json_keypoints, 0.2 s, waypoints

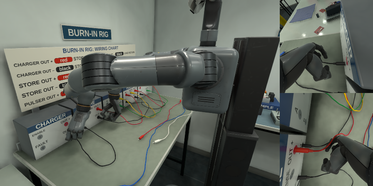R 541 31 65, 48 53 -71, -50 -50 -71, 12, tips 18 26 107, 26 67 109, 6 44 75, -13 40 66. L 611 202 58, 29 -24 -93, 19 -93 31, 12, tips 17 -26 107, 26 -67 109, 6 -44 74, -13 -41 66. Base. Camera 130 707 495, 27 -90 -33, -96 -29 0
{"right": {"points": [483.5, -32.2, 149.4, 548.7, 39.0, 76.2, 532.6, 22.8, 53.3], "thumb": [17.6, 26.4, 107.3], "index": [25.8, 66.6, 109.0], "middle": [5.6, 43.9, 74.9], "ring": [-13.1, 40.0, 66.4]}, "left": {"points": [576.5, 231.8, 169.6, 614.0, 187.3, 63.4, 607.8, 217.6, 53.4], "thumb": [16.6, -26.5, 107.2], "index": [25.8, -66.9, 108.8], "middle": [5.6, -43.8, 74.2], "ring": [-13.2, -40.7, 66.0]}, "base": [0.0, 0.0, 0.000]}

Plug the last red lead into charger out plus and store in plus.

{"right": {"points": [483.3, -33.1, 149.1, 548.7, 38.1, 76.2, 532.4, 22.2, 53.2], "thumb": [17.6, 26.3, 107.3], "index": [26.1, 66.6, 108.9], "middle": [5.6, 44.1, 75.0], "ring": [-13.2, 40.0, 66.5]}, "left": {"points": [554.1, 236.9, 175.6, 589.5, 192.0, 68.8, 585.5, 223.1, 59.4], "thumb": [16.3, -26.8, 106.8], "index": [25.5, -67.4, 109.0], "middle": [5.6, -43.9, 74.4], "ring": [-13.3, -40.6, 66.4]}}
